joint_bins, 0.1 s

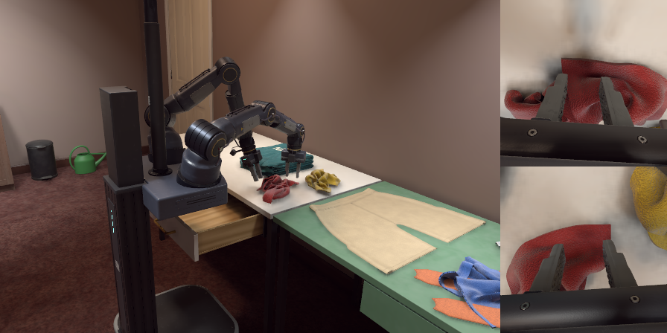R joints -21 91 -18 30 -1 66 -16, 645 15 829, 0 0 -100, 60 -80 0, 40. L joints -36 66 -38 107 88 30 52, 466 53 837, 17 -33 -93, 89 46 0, 34. Torso joints 589. Base. Camera -519 -1323 1491, 53 78 -33, 83 -56 2

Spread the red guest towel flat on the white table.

129 131 128 125 128 128 128 93 130 131 130 126 132 127 125 78 128 128 128 128
